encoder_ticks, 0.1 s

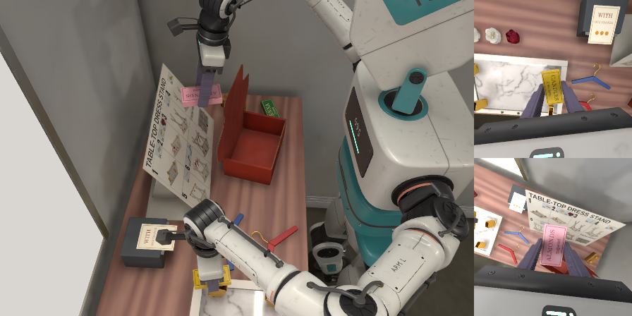R joints 133 28 -108 84 -63 91 44, 505 -149 387, 19 -1 -98, 14 -99 3, 54. L joints 116 44 -119 98 107 -77 55, 479 241 174, 0 0 -100, 13 -99 0, 42. Torso joints 397. Base. Camera 428 604 1066, -1 -63 -78, -100 1 0
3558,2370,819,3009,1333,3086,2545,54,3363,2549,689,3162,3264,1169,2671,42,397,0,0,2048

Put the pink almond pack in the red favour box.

3560,2374,819,3012,1333,3087,2545,48,3363,2548,690,3164,3263,1170,2674,36,397,-27,1,1981
